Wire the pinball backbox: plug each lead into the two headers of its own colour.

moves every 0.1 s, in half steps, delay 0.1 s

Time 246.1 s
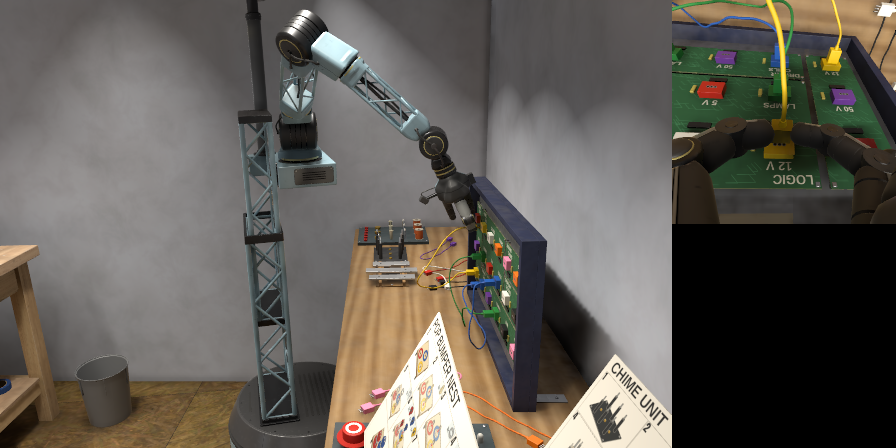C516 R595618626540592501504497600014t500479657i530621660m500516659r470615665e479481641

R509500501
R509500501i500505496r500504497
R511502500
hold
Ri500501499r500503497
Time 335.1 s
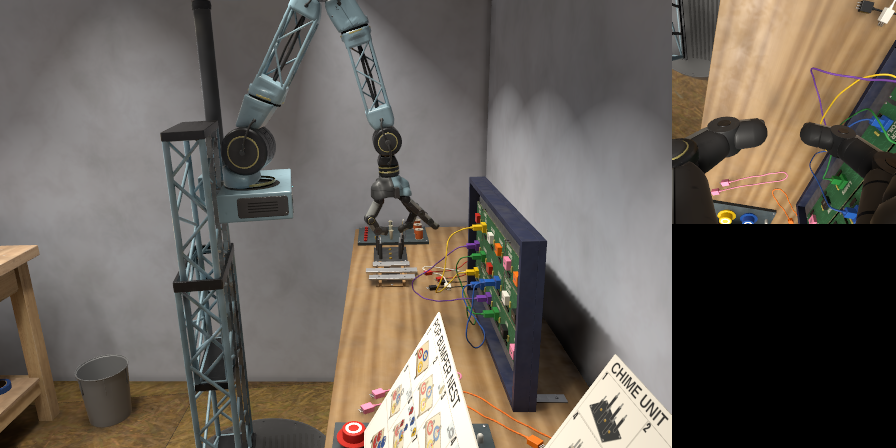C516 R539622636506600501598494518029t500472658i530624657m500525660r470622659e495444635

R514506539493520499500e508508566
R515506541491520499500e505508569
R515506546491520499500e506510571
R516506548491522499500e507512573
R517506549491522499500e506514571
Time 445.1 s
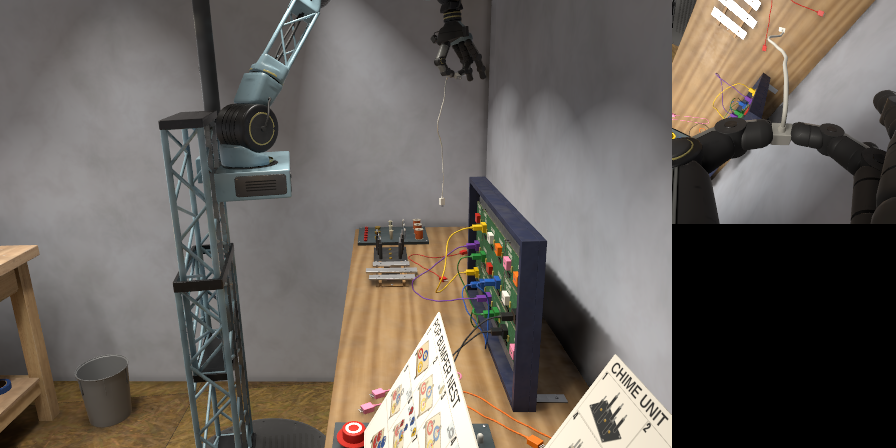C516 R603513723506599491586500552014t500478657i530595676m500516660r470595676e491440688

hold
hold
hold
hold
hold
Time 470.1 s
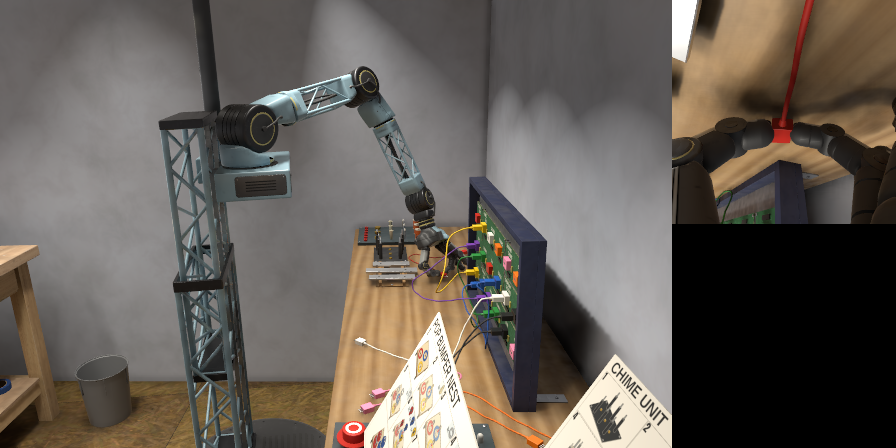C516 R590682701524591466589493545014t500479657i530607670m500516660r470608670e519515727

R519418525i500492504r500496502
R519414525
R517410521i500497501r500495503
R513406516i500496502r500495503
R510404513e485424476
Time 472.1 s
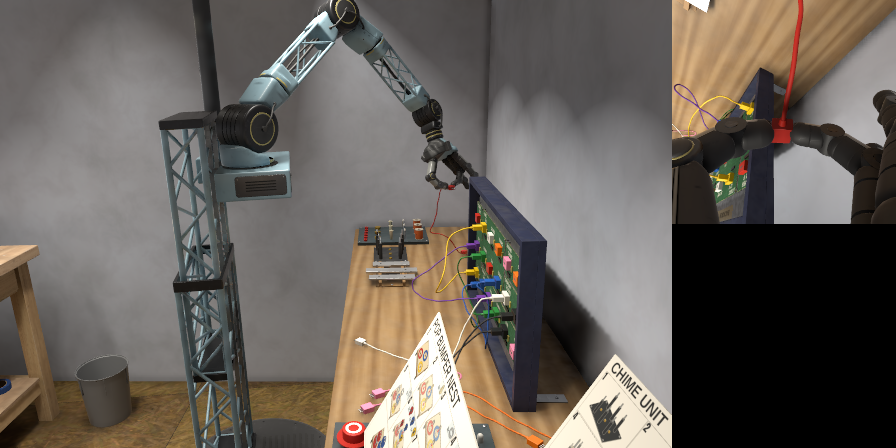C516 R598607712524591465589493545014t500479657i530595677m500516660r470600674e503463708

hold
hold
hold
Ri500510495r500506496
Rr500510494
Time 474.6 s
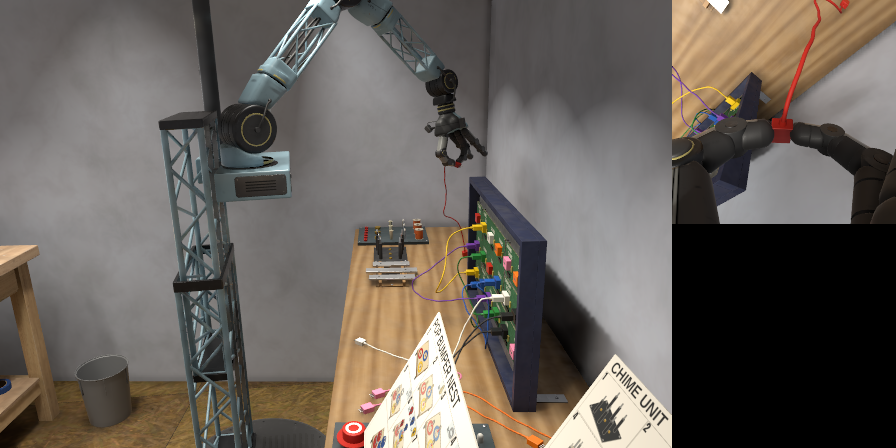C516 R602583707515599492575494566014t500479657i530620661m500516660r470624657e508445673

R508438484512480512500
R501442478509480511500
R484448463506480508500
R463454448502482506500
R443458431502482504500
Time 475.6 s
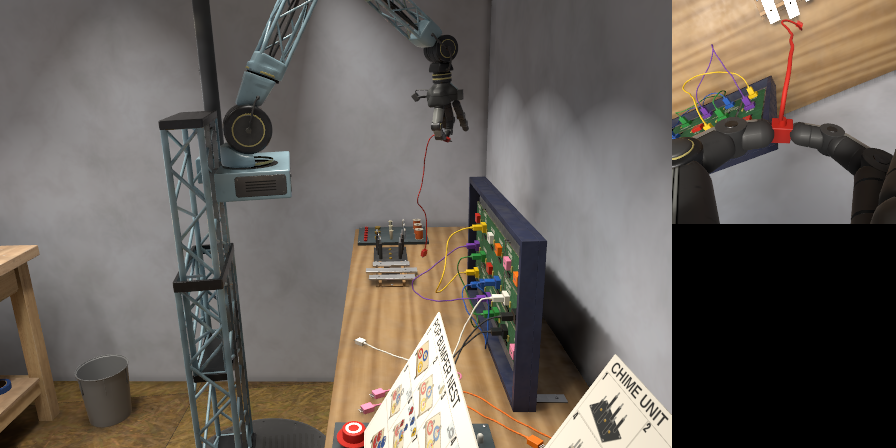C516 R583559682506600503548495588014t500479657i530620661m500516660r470624657e485425646

R422470418499482503500
R423476420497480503500
R427488424496480502500
R428498428498480501500
R430508432499482503500
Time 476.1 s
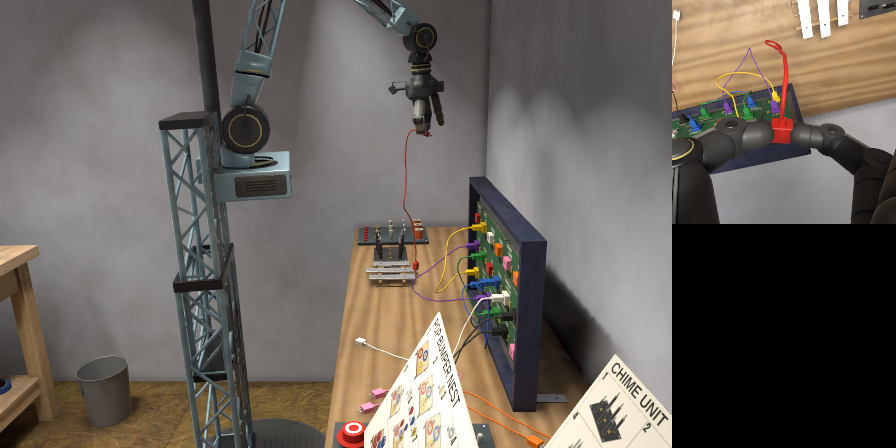C516 R564553662506600503532495595014t500479657i530620661m500516660r470624657e464418639

R431510434499482503500
R433514435497482503500
R433514435498480501500
R433514435498482501500
R434514437498482501500
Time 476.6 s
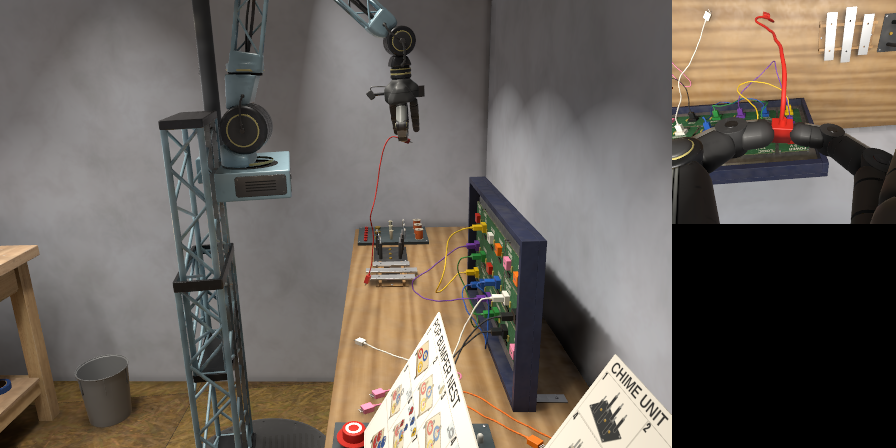C516 R546555645505600503515496599014t500479657i530620661m500516660r470624657e450415637

R444526445498484501500
R455542456499488503500
R472562470498492501500
R487578484497496499500
R501590487499498492500
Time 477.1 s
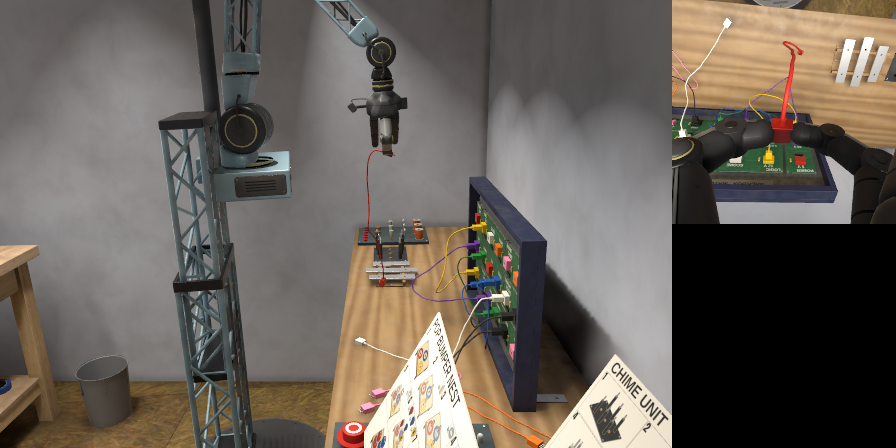C516 R534566634505600503504497600014t500479657i530620661m500516660r470624657e451416635

R510592483498500486500
R524590468499502481500
R534586457499502481500
R537576454499500483500
R533562456500500485500
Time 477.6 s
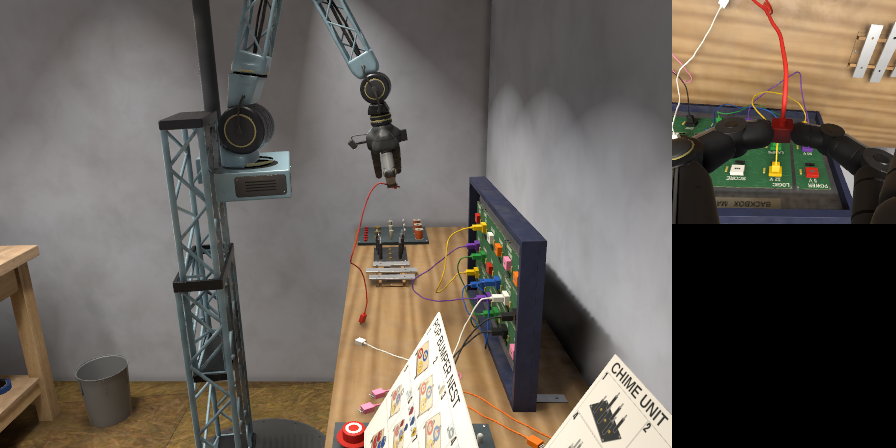C516 R539589627516599502504497600014t500479657i530620661m500516660r470624657e473421630

R532556458499500487500
R534554457499500487500
R534556457499500487500
R535556455498500486500
R543564452500500485500
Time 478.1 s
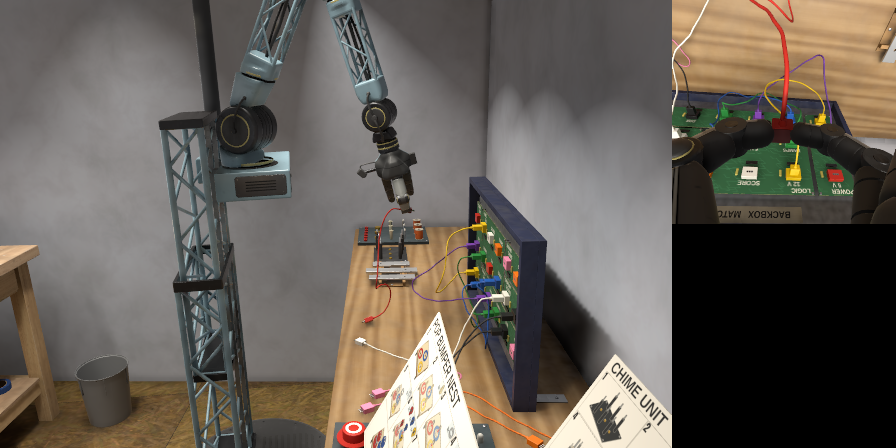C516 R547603616526596502503497600014t500479657i530620661m500516660r470624657e490429614

R551572446500502485500
R557576439500502485500e569576395
R559578438499500487500e565580401
R561578438
R563578439
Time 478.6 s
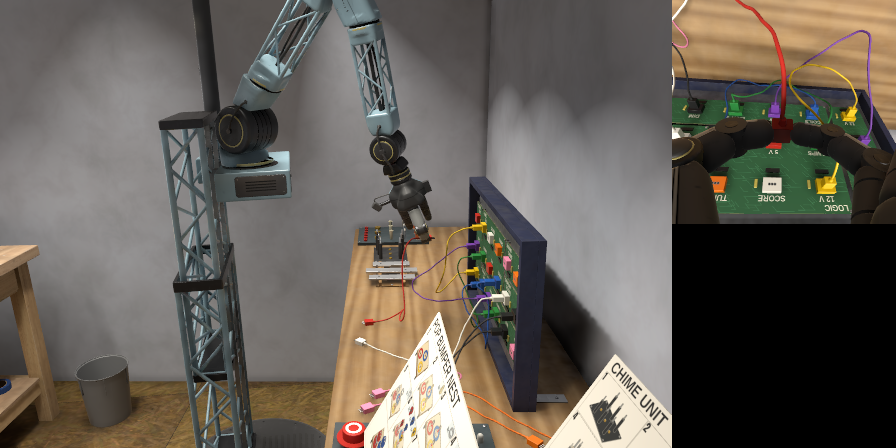C516 R561622602537593501503497600014t500479657i530620661m500516660r470624657e508448590

R563572449
R562566463
R560554483
R557542502
R552528521
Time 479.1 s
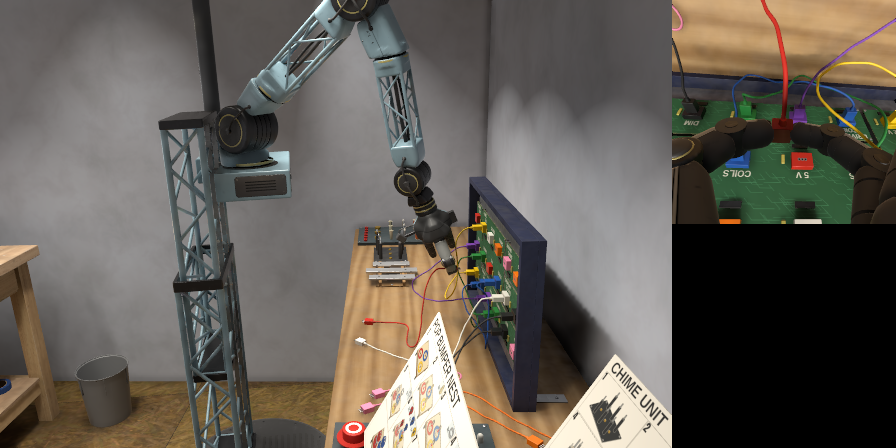C516 R576639593537593502503497600014t500479657i530620661m500516660r470624657e521464584

R544518533
R537508536
R531506532
R523504523
R513504514
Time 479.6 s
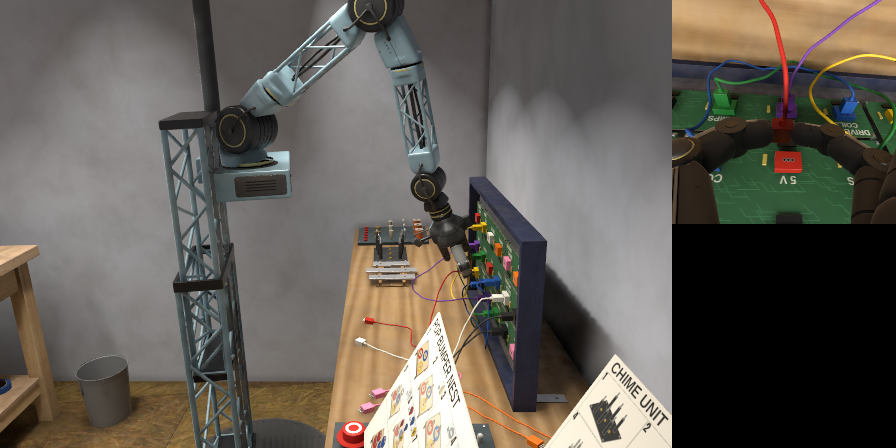C516 R586642600537593501503497600014t500479657i530620661m500516660r470624657e528467592

R507500506
hold
hold
hold
R516496502500500496500
R529490503501500491500e496504484
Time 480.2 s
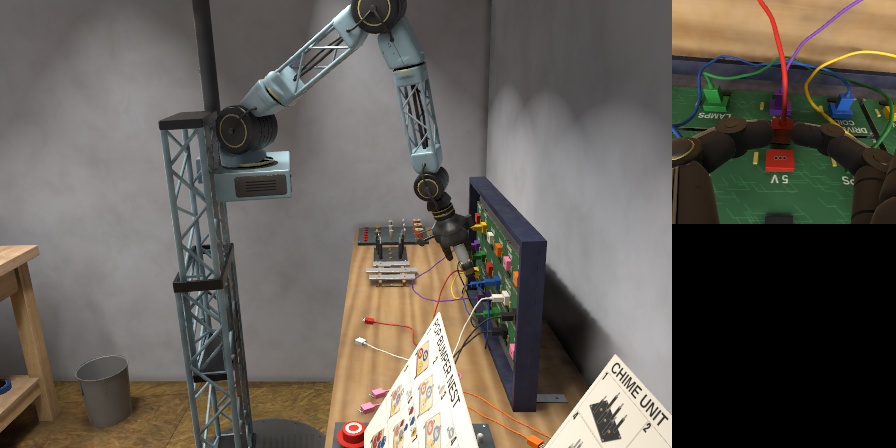C516 R587642601538593501503497600014t500479657i530620661m500516660r470624657e528468593

R531492502e497504488
R523496499
R515500500
R513500499
R510502498
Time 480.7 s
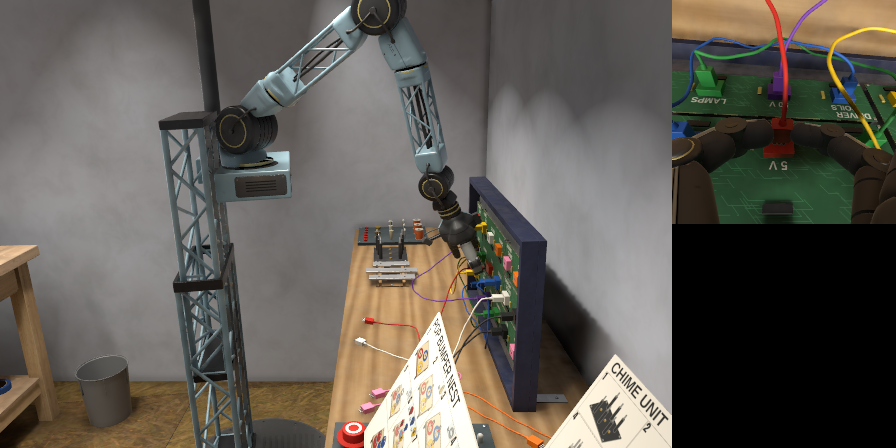C516 R593641602541591502503497600014t500479657i530620661m500516660r470625657e528469591

R510502498
R511502500
R511502500
R511502500
hold
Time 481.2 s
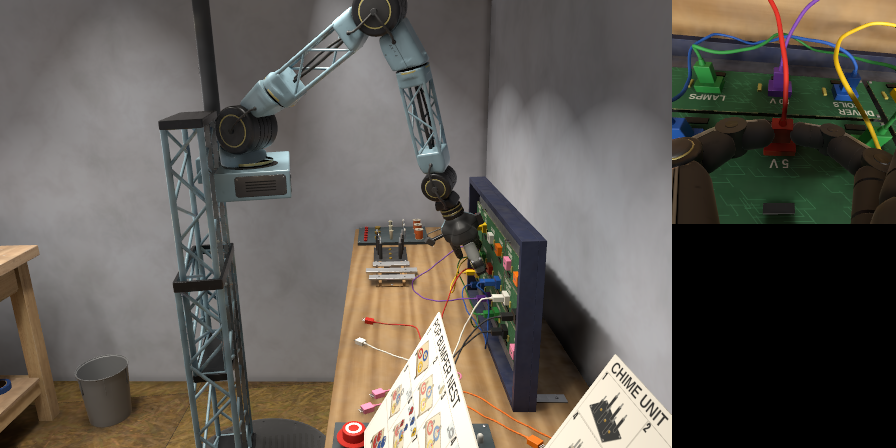C516 R595641601541591502503497600014t500479657i530620661m500516660r470625657e529469591

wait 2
Rt500508497i500503498m500487494r500498502
Rt500517491i500499500m500474484r500495505
Rt500524486i500495504m500465474r500492507
Ri500492506r500491507
Ri500494504r500492506
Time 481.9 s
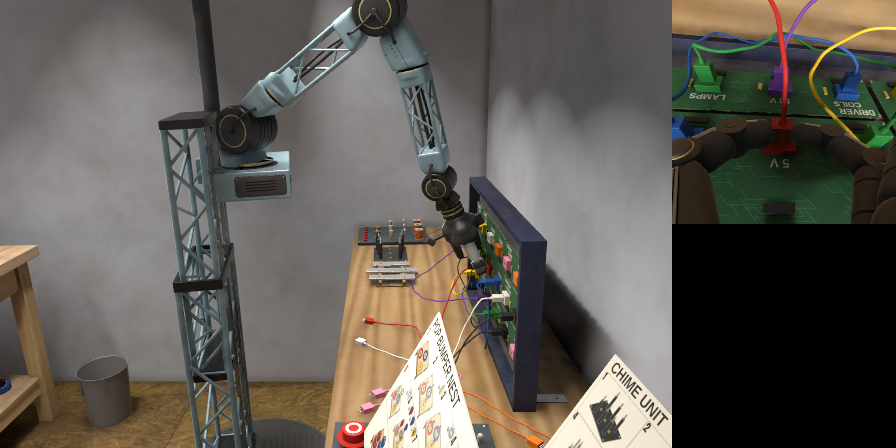C516 R595641601541591502503497600013t500479657i530615665m500516659r470620661e529469592

Ri500496503r500492506
Ri500498501r500492506
hold
hold
Rt500524485i500495503r500492506
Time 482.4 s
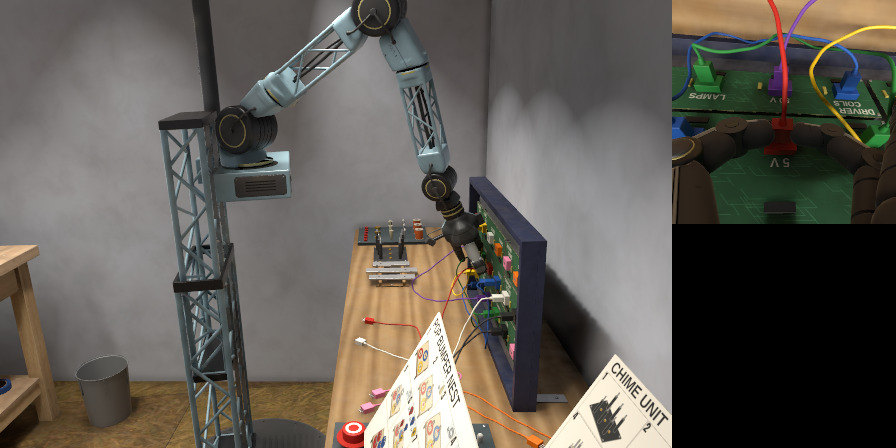C516 R595641601541591502503496600013t500479657i530609669m500516659r470617664e529469591

Ri500511492r500509492
Ri500517487r500517484
Rr500518482
Ri500509492r500508492
Rr500497503
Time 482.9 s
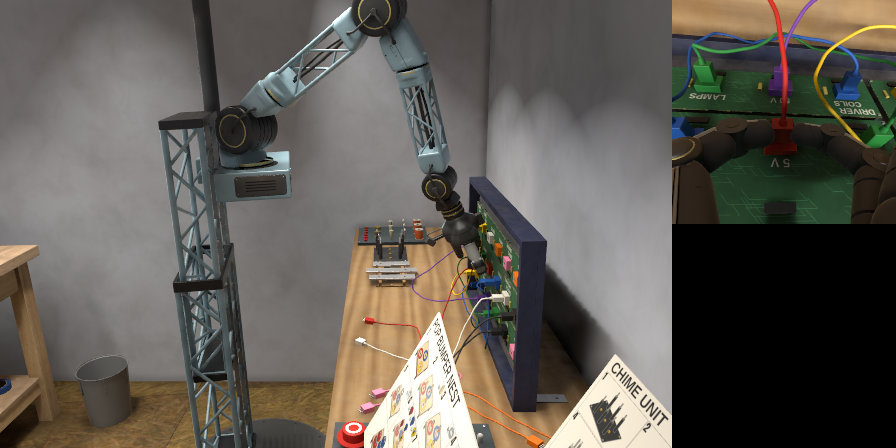C516 R595641601541591502503497600013t500479657i530623659m500516659r470632650e529469591

Rr500495506
Rr500496504
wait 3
R510502502
R513502501
R516504502
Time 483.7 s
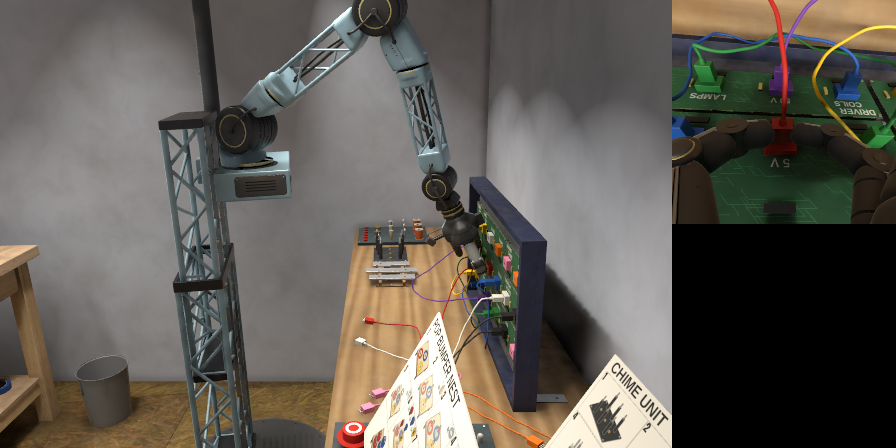C516 R595641601541591501503497600013t500480657i530626656m500516659r470626656e529469592

R518504501
R520504500
R518504501
R520504500
R522506501
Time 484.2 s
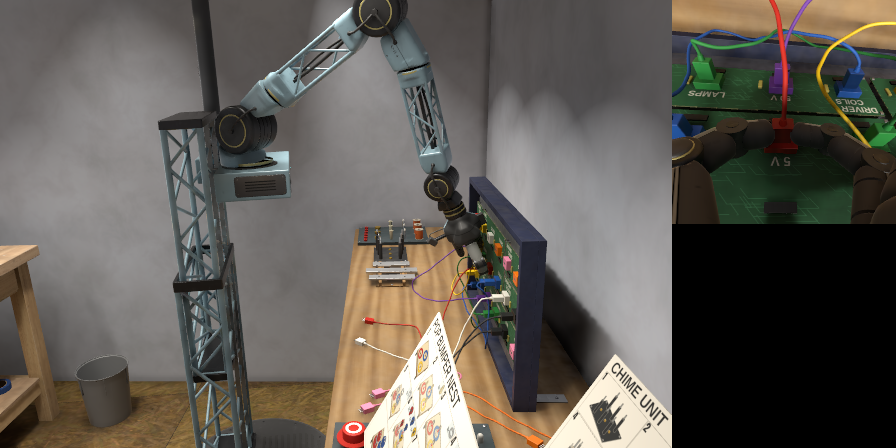C516 R596641601541591502503497600013t500480657i530626656m500516659r470626656e530470592

hold
hold
R511502500t500498501i500499501m500505501r500498501
R500500500t500493501m500510501r500498502
R498502501500500500500t500490502m500513501
Rt500491501m500511500
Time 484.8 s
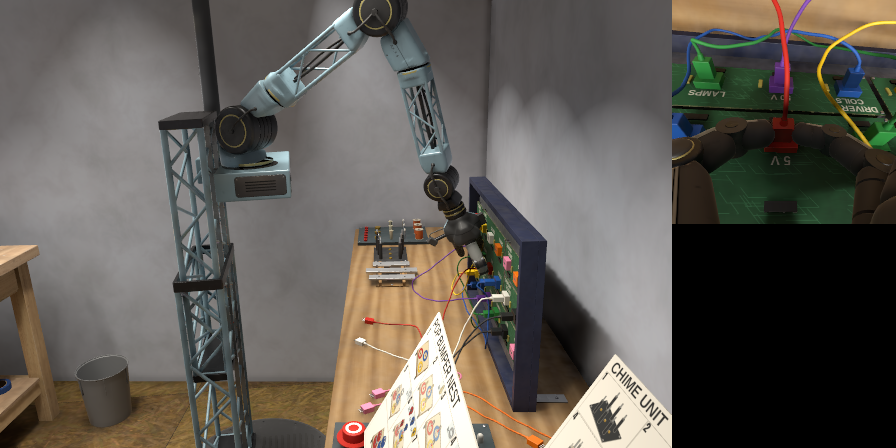C516 R596641601542591502503497600021t500477658i530625657m500521660r470625656e529469592

R496500500t500496500m500503500
R487498501t500500499m500499500
R468494501m500497500r500499501
R447490503
R428482498r500500499
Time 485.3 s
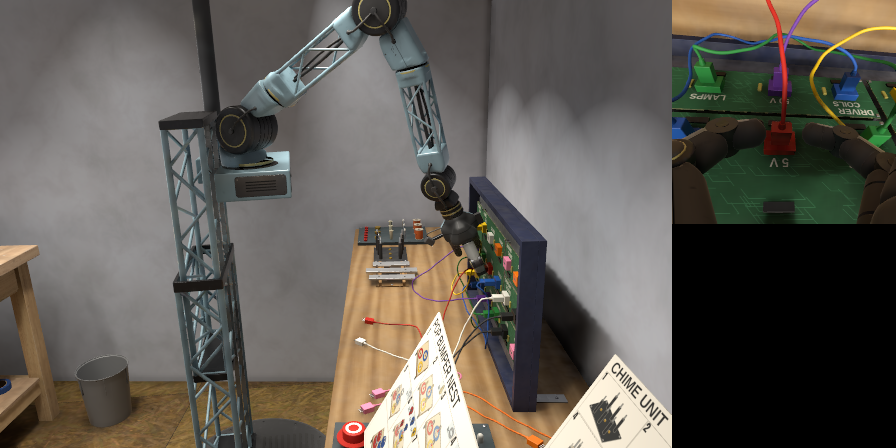C516 R592640601541591502503497600031t500472657i530625657m500526660r470624658e527467591

R412476496
R402470489r500502498e447460466
R397466487501502502500r500505496e440456467
R402468489504510509500r500505496e445454484
R411474494509520516500
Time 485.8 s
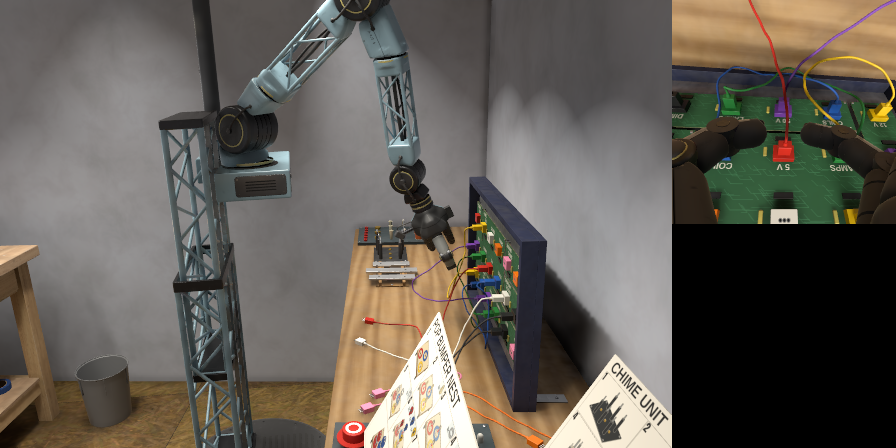C516 R569633599541591501505497600030t500472657i530625657m500526660r470623658e514457585

R428486504513534521500
R441496510516548523500
R449502513516558523500
R452502514516562523500
R452502516515562524500
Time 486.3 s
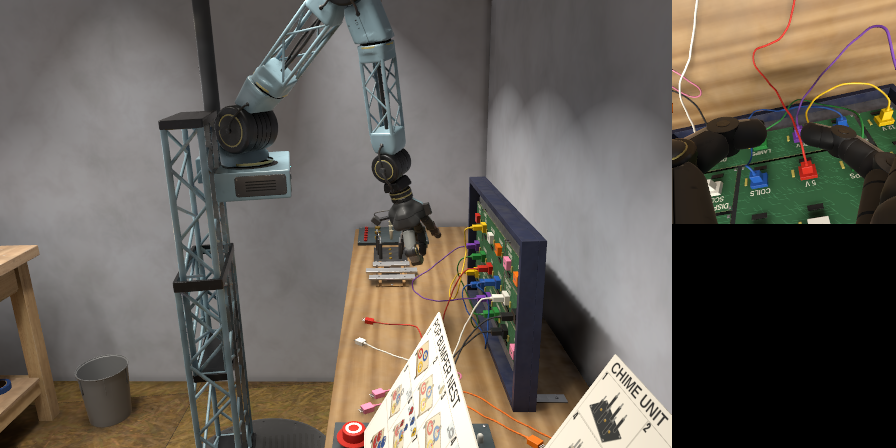C516 R552631601525597501542488590030t500472657i530625657m500526660r470624658e512451592

R452502516512562523500
R452502516509562522500
R454504515507564523500
R459510515505562522500
R466516517502560521500
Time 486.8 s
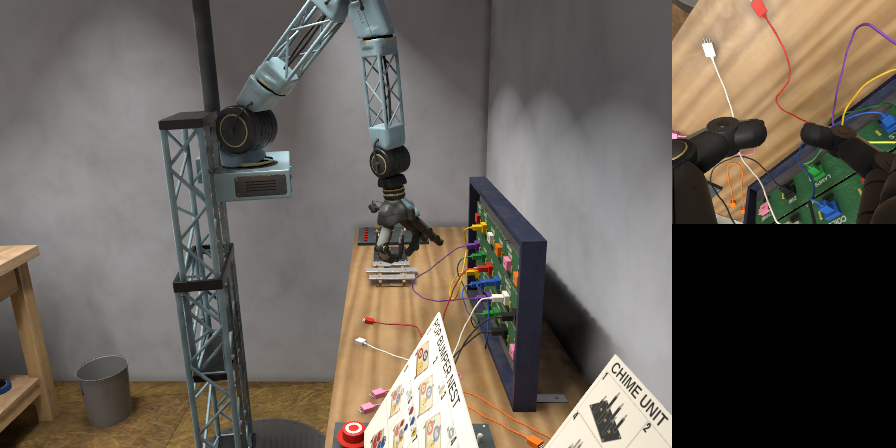C516 R539632605507600502585493552030t500472657i530625657m500526660r470624658e517449607

R472526516500562522500e551526591
R477534518499562522500e558538597
R481540521495560524500e562548602
R483540520492560523500e561556604
R484540520490560522500e557562610
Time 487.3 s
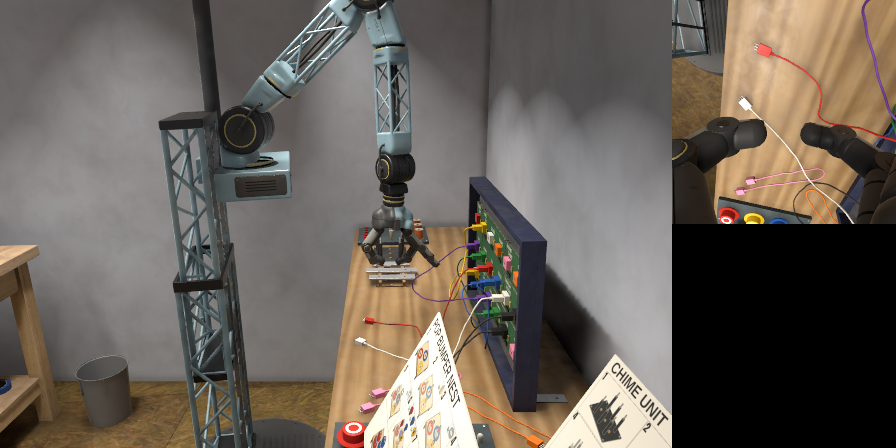C516 R532639609489599502599511500030t500472657i530625657m500526660r470624658e531458630

R484542520489562520500e553570610
R483544520487560521500e548576610
R483544520485560521500e543580608
R483542520481560523500e537586604
R484542520479560522500e531588600
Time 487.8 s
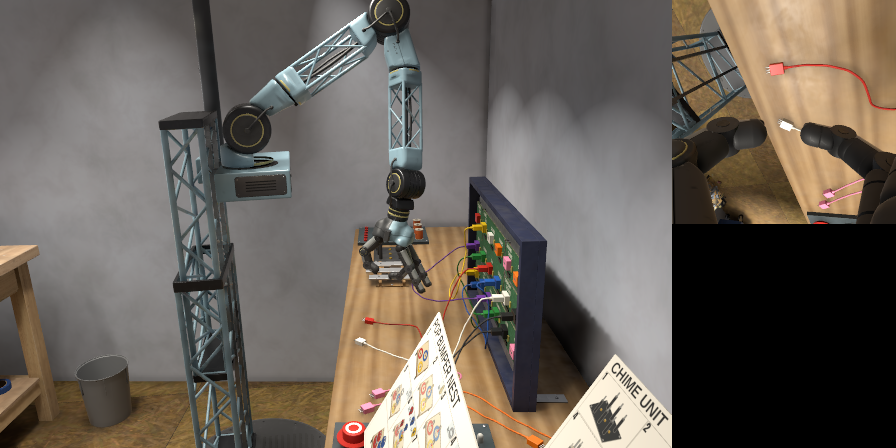C516 R528650614472596502581525447030t500472657i530625657m500526660r470623658e542478657

R486544519478558520500e525592591
R489546515475558519500
R494548511476558515500
R495550509474558506500
R495550504473558503500
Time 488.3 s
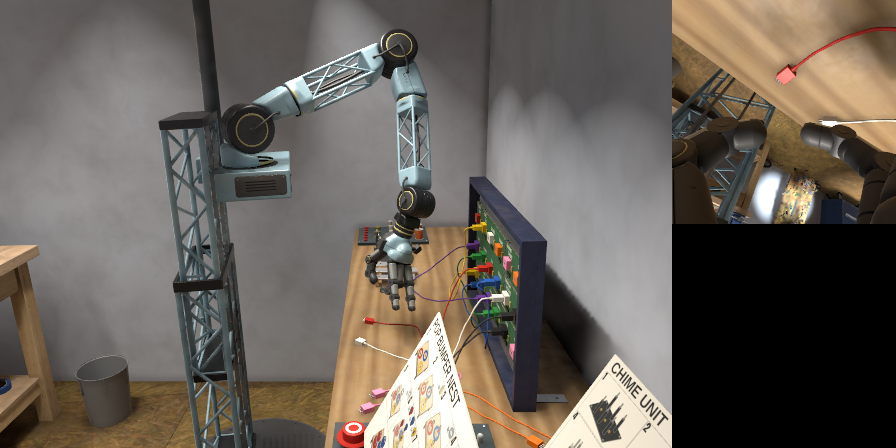C516 R524661618457590502539520410030t500472657i530625657m500526660r470623658e548500675

R497550503472556501500e509564531
R498550505474554500500e507564532
R499550507476552499500e505560528
R497548503480540500500e506554515
R499546503487526499500e507546506
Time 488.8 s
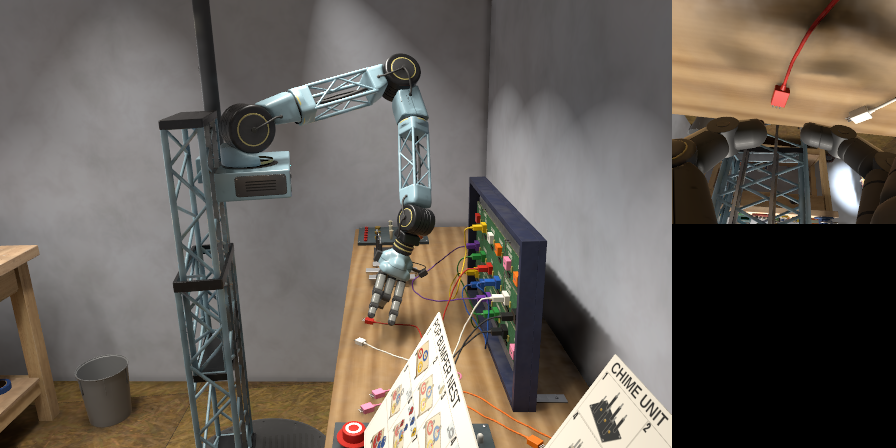C516 R524674620457590502491498400030t500472657i530625657m500526660r470623658e550516682

R500536500493514499500e506532500
R500522500e505518496
R500510500e502510495
hold
hold
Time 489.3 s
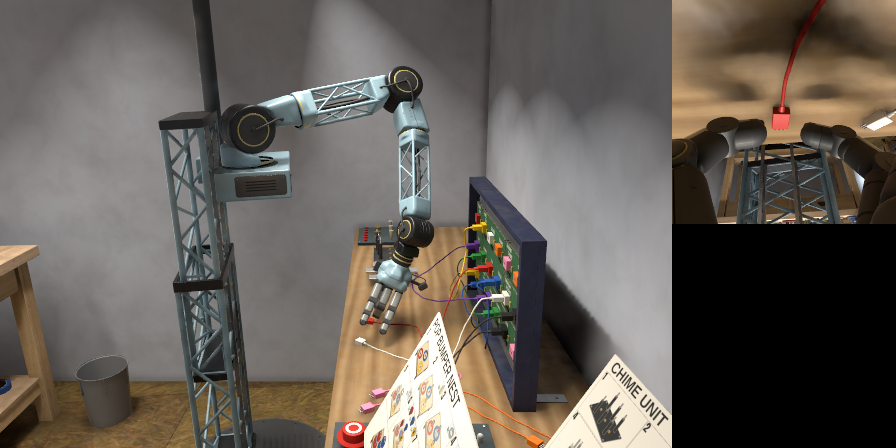C516 R523681620457590501483493402030t500472657i530625657m500526660r470623658e551521682

hold
R496506502500498506500
R490512502501496513500
R486520502501494519500
R483522501500494522500
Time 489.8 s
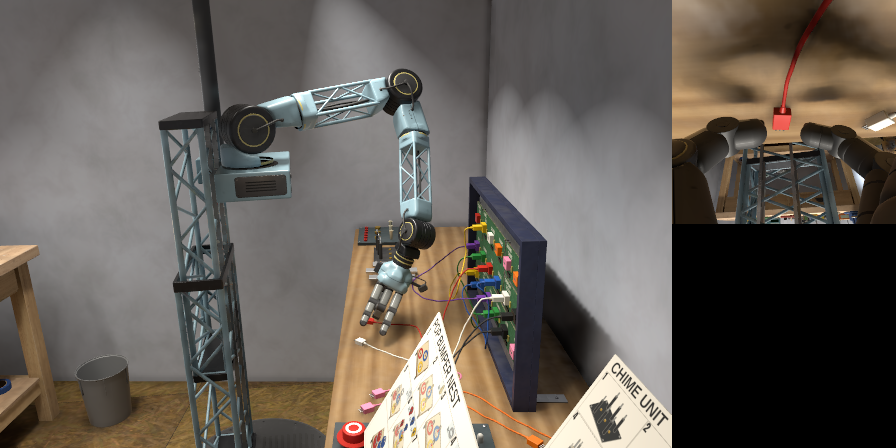C516 R522682620452588501485493401030t500472657i530625657m500526660r470623658e550527685

R487524501500496515500
R492522501
R494516500
R498512501
hold
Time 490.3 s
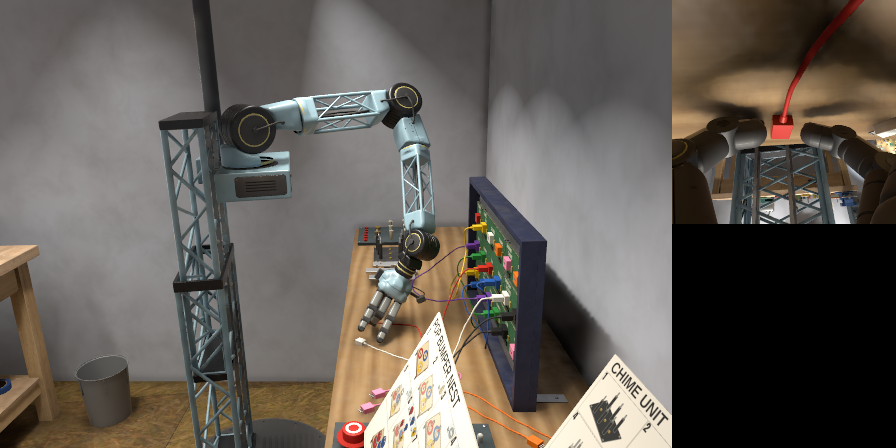C516 R519687620445583500488492401030t500472657i530625657m500526660r470623658e551534686

hold
R500500500
hold
Rt500501500m500499500
R500502500t500505500m500495500
hold
Rm500495500
